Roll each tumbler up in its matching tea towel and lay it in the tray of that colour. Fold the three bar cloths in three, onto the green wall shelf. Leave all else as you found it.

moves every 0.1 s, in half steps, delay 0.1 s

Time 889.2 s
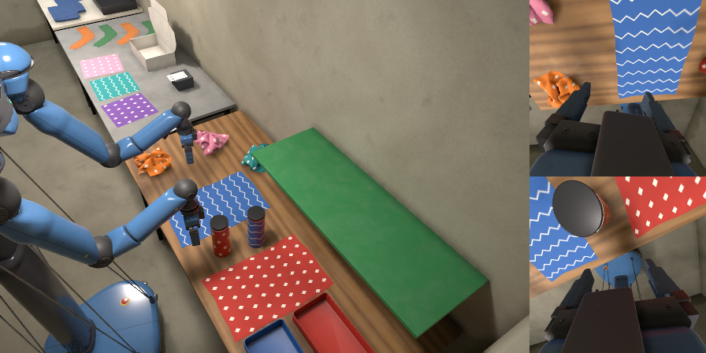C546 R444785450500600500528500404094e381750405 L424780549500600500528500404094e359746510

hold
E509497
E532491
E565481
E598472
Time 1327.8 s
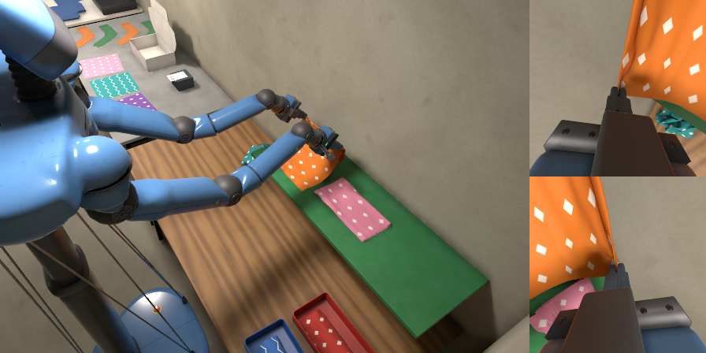C546 R577732513568560542551420532003e478711436 L547732560567560543449580468003e434710505

R498498499
hold
hold
hold
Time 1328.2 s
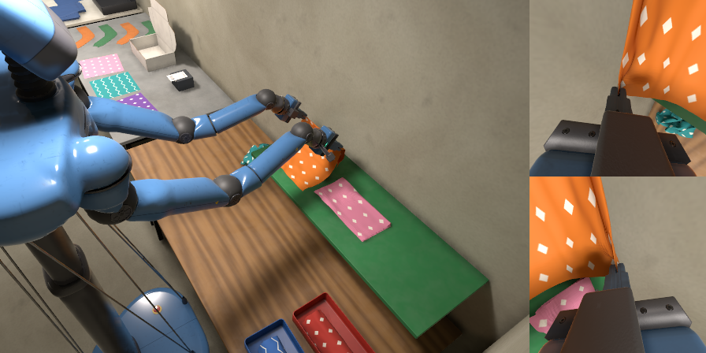C546 R577732513568560542551420532003e478711436 L547732560567560543449580468003e434710505

hold
hold
hold
hold
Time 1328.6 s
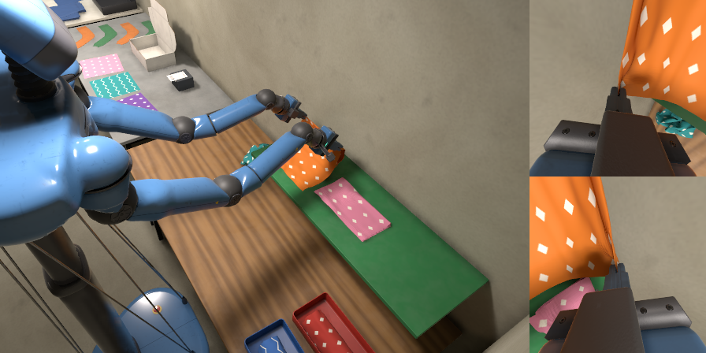C546 R577732513568560542551420532003e478711436 L547732560567560543449580468003e434710505

hold
hold
hold
hold
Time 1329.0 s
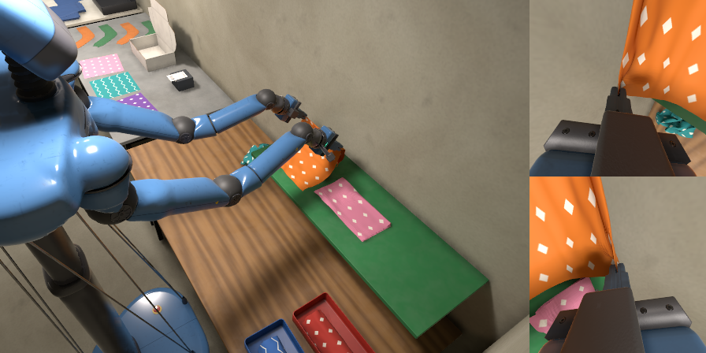C546 R577732513568560542551420532003e478711436 L547732560567560543449580468003e434710505

hold
hold
hold
R492504495498500503500 L493504496499500502500
R485512490496500507500 L485510490496500507500
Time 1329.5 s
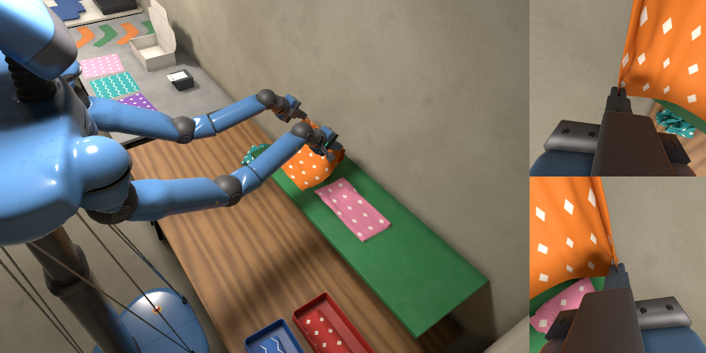C546 R576732513568560542551420532003e478711436 L546732560567561543449580468003e434710505

R476518485492498512500 L476518485492500512500
R471518482490500515500 L470520481490500515500
R466516478489500517500 L466518478489500517500
R462514478489500517500 L465514477489500517500
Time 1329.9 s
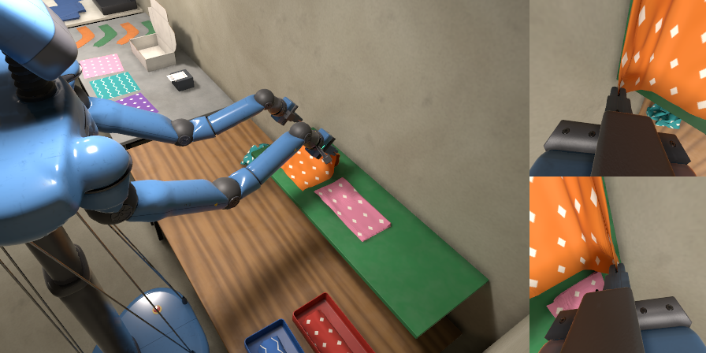C546 R571736509561569538558428537003e477713435 L541736557561569539441572463003e433712504

R461512475489500517500 L461512475489500517500
R461512475488500519500 L460512474488500519500
R461514475488500519500 L461514475487500520500
R463518476487500520500 L463516476487500520500
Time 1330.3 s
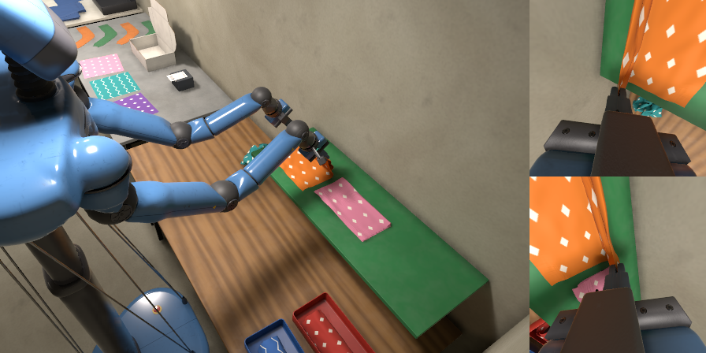C546 R563739504551579532567439542003e475715434 L533739551551580532433561458003e431715504

R465524477487500520500 L465522477487500520500
R468526479487500520500 L468528479487500520500
R470528481487500520500 L470530483487500520500
R473528483488500519500 L472528484488500519500
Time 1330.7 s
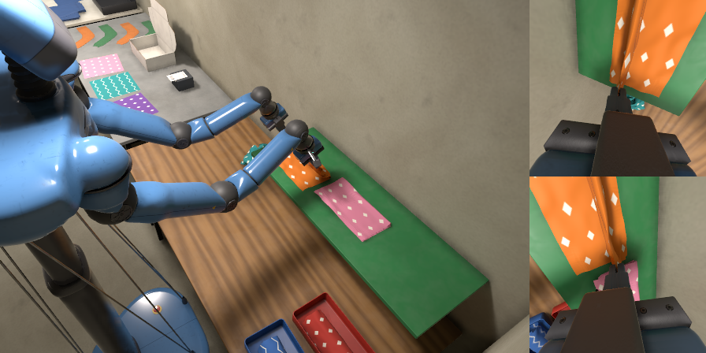C546 R555744499539589524575454548003e475716434 L525744547538589524425545453003e431715503

R476530485489500517500 L476528485489500517500
R480530487489500517500 L480528487490500515500
R483528489492500516500 L483528489490500515500
R485528490493500515500 L483530489491500513500
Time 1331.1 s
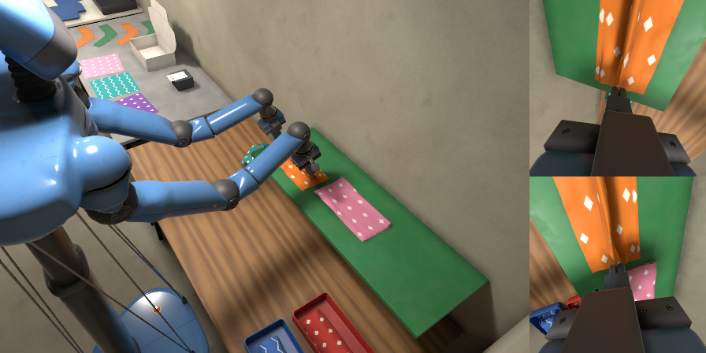C546 R550751496527595517580468551003e476714434 L520751544527595517420532450003e432713504

R488526492492500512500 L487528491494500510500
R492522495495500508500 L492522495495500508500
R493520496496500507500 L494518498496500507500
R493520496497500505500 L492518497497500505500
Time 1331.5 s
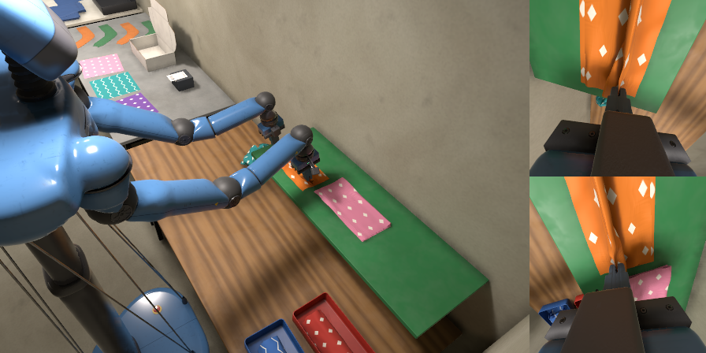C546 R548757495519597512582477552003e477712435 L518757542519597512418523448003e433712505

R492520497497500505500 L493520496497500505500
R493520496497500505500 L495520497497500505500
R497514498498500503500 L497516498497500505500
R498510499 L497512498
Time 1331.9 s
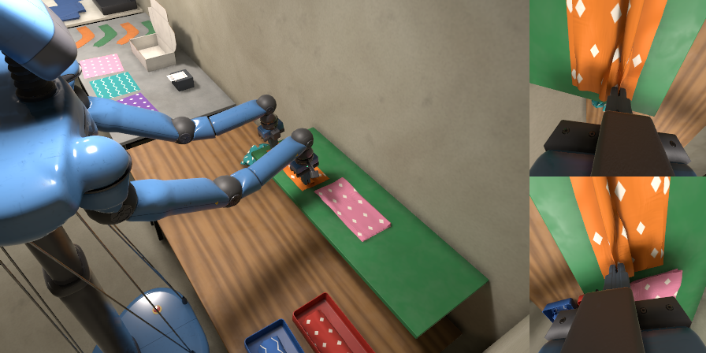C546 R547761494516598510583481552003e478711435 L517761542516598510417519448003e434710505

R498508499499500502500
hold
L500500500
hold
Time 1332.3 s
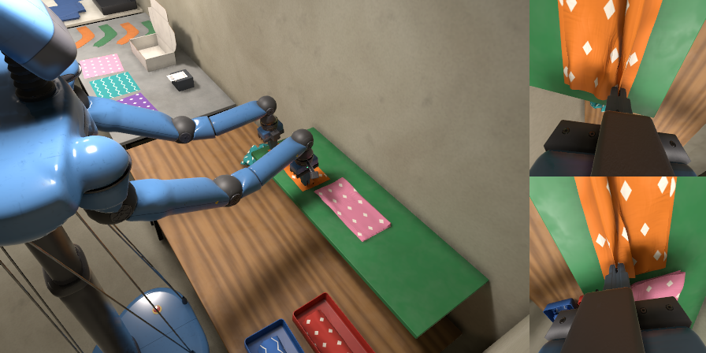C546 R546762494515598510583482553003e478711436 L516762541515598509417518448003e434710505

hold
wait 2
R500498500 L500498500
L502500501
hold
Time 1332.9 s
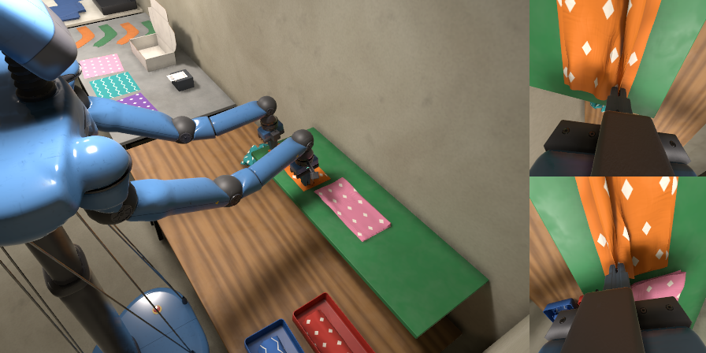C546 R547762494515598510583482552003e478711436 L517762541515598509417518448003e434710505

hold
hold
R495500497 L495498497
R492500495500500500512 L490498494500500500512
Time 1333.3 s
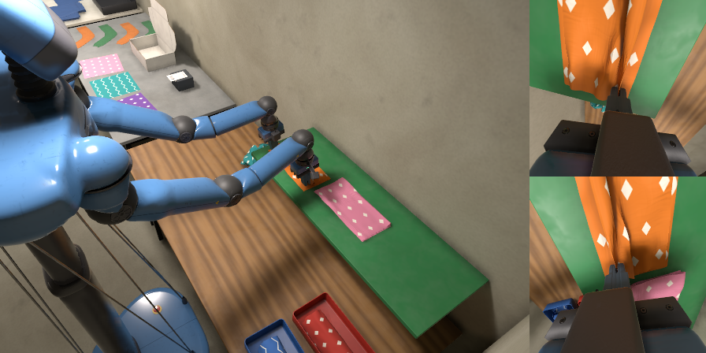C546 R547762494515598510583482552003e478711436 L517762542515598509417518448003e434709505

R490498494 L488498492
R490496494500500500526 L488498492500500500526
R485498490 L487498491
R481498488500500500532 L481498488501500503532
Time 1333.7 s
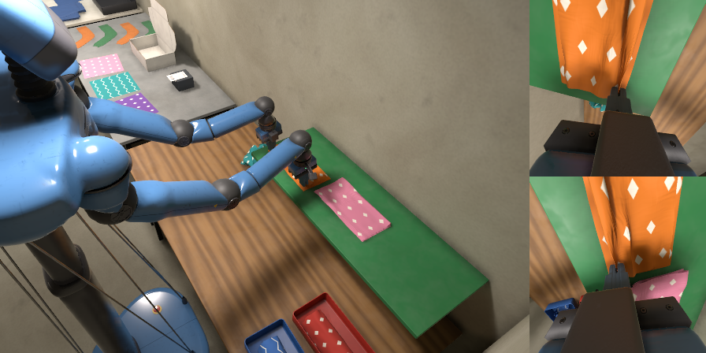C546 R544762493515598510583482552010e477714434 L514762540515598509417518448007e432713504

R480496487 L478496486
R476494485 L476494485500500500500
R475484484 L475486484
R475474487 L476474485
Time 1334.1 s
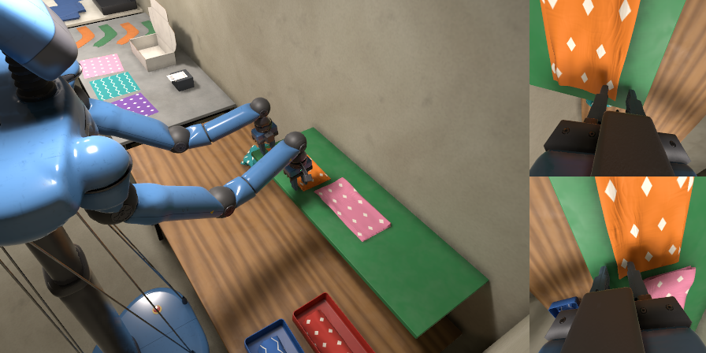C546 R540761490515598510583482552035e473720432 L510761537515598510417518448035e429718502

R480464490503500495500 L483464489504500493500
R488460492506500490500 L488462492508500488500
R494474494504500491500 L492474495
L496490500501500498500
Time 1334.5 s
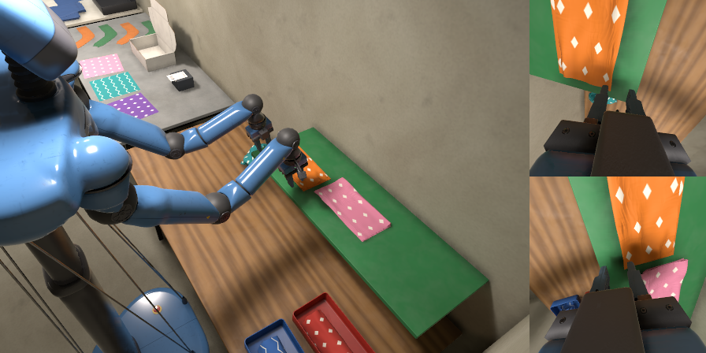C546 R536753487520597513582476552035e470724430 L506753535520597513418524448035e425724500

R500502500500500500500
hold
hold
hold
